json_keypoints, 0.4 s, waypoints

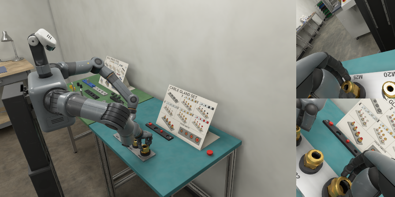R 465 -165 64, -1 0 -100, 89 45 0, 38, tips 16 18 123, 26 73 125, 6 73 125, -13 42 57. L 426 12 63, 0 -1 -100, 73 69 0, 24, tips 17 -26 123, 25 -66 124, 6 -67 124, -14 -43 57. Base. Camera 69 -1247 959, 34 82 -45, 90 -42 -9
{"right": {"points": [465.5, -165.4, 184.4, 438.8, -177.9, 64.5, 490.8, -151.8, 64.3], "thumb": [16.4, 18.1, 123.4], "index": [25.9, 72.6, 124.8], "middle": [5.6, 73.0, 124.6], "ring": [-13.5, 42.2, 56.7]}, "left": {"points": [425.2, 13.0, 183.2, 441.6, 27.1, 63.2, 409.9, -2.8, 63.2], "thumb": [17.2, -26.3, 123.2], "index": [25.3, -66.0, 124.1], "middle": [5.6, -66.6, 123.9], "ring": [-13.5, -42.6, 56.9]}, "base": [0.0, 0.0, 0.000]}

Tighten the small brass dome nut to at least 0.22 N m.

{"right": {"points": [466.4, -166.4, 182.1, 445.5, -159.8, 62.2, 486.8, -173.7, 62.1], "thumb": [17.7, 33.7, 121.0], "index": [24.9, 65.8, 123.6], "middle": [5.6, 66.7, 122.9], "ring": [-13.3, 41.4, 57.2]}, "left": {"points": [426.7, 11.6, 180.5, 440.7, 11.2, 60.4, 411.8, 12.0, 60.5], "thumb": [18.8, -40.4, 119.7], "index": [24.8, -60.2, 122.7], "middle": [5.6, -58.5, 121.4], "ring": [-13.4, -43.0, 56.1]}}
